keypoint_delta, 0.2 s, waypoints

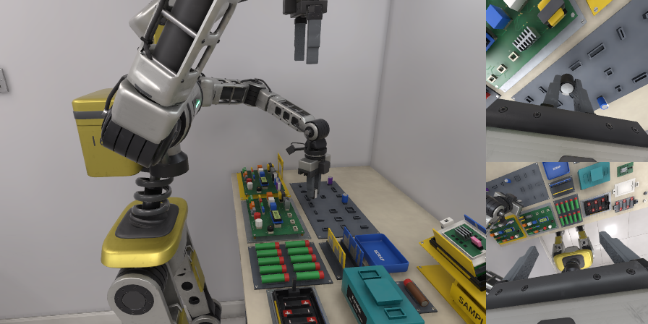R 124 26 660, 0 100 0, 3 0 -100, 110. L 219 459 928, 1 100 0, 73 -1 69, 23. Base. Camera 523, -1 35 94, 100 3 0

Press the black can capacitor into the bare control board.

R500500500 L455504467486500477511500520 B500500500
